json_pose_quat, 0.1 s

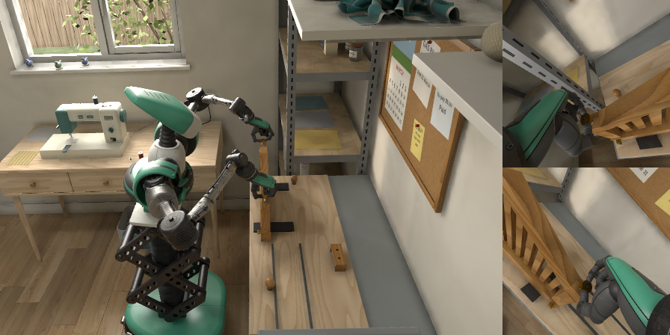R 443 -184 219, 1 -1 -100, 97 26 1, 9, tips 18 30 107, 18 63 107, 6 45 63, -10 43 56, -22 42 51. L 442 272 220, 3 2 -100, -97 -25 -3, 9, tips 17 -30 107, 18 -63 108, 6 -45 63, -10 -43 56, -22 -41 51. Base. Camera 425 -1531 1185, -2 85 -52, 100 1 -3
{"right": {"position": [0.443, -0.184, 0.219], "rotation": [0.005, 0.609, 0.793, 0.000], "gripper": 0.009, "thumb": [0.018, 0.030, 0.107], "index": [0.018, 0.063, 0.107], "middle": [0.006, 0.045, 0.063], "ring": [-0.010, 0.043, 0.056], "little": [-0.022, 0.042, 0.051]}, "left": {"position": [0.442, 0.272, 0.220], "rotation": [0.017, -0.791, 0.612, -0.006], "gripper": 0.009, "thumb": [0.017, -0.030, 0.107], "index": [0.018, -0.063, 0.108], "middle": [0.006, -0.045, 0.063], "ring": [-0.010, -0.043, 0.056], "little": [-0.022, -0.041, 0.051]}, "base": [0.000, 0.000, 0.000]}

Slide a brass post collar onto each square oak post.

{"right": {"position": [0.443, -0.184, 0.214], "rotation": [0.004, 0.609, 0.793, -0.004], "gripper": 0.000, "thumb": [0.018, 0.033, 0.105], "index": [0.019, 0.058, 0.105], "little": [-0.021, 0.041, 0.052]}, "left": {"position": [0.442, 0.272, 0.213], "gripper": 0.000, "thumb": [0.017, -0.033, 0.105], "index": [0.019, -0.057, 0.104], "ring": [-0.011, -0.042, 0.056], "little": [-0.021, -0.041, 0.051]}}
